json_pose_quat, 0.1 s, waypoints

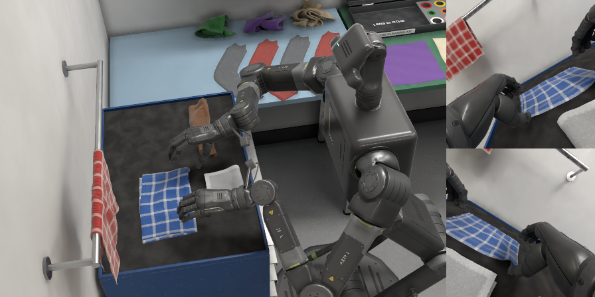R 502 -96 1021, 53 17 -83, 84 5 55, 72, tips 15 4 125, 21 90 126, 4 90 126, -12 91 122, -28 93 108. L 500 91 1015, 58 -15 -80, -81 -1 -58, 49, tips 15 -15 125, 21 -79 125, 4 -79 126, -13 -80 122, -27 -82 109. Base. Camera 464 1098 2286, -4 -70 -72, -99 13 -6
{"right": {"position": [0.502, -0.096, 1.021], "rotation": [0.148, 0.640, 0.711, 0.252], "gripper": 0.072, "thumb": [0.015, 0.004, 0.125], "index": [0.021, 0.090, 0.126], "middle": [0.004, 0.090, 0.126], "ring": [-0.012, 0.091, 0.122], "little": [-0.028, 0.093, 0.108]}, "left": {"position": [0.500, 0.091, 1.015], "rotation": [0.166, -0.657, 0.685, -0.267], "gripper": 0.049, "thumb": [0.015, -0.015, 0.125], "index": [0.021, -0.079, 0.125], "middle": [0.004, -0.079, 0.126], "ring": [-0.013, -0.080, 0.122], "little": [-0.027, -0.082, 0.109]}, "base": [0.000, 0.000, 0.000]}

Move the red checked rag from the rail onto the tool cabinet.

{"right": {"position": [0.506, -0.109, 1.044], "rotation": [0.111, 0.559, 0.797, 0.200], "gripper": 0.076, "thumb": [0.015, 0.001, 0.125], "index": [0.021, 0.092, 0.126], "middle": [0.004, 0.093, 0.126], "ring": [-0.012, 0.093, 0.122], "little": [-0.028, 0.094, 0.107]}, "left": {"position": [0.487, 0.114, 1.047], "rotation": [0.170, -0.655, 0.682, -0.276], "gripper": 0.050, "little": [-0.027, -0.081, 0.109]}}
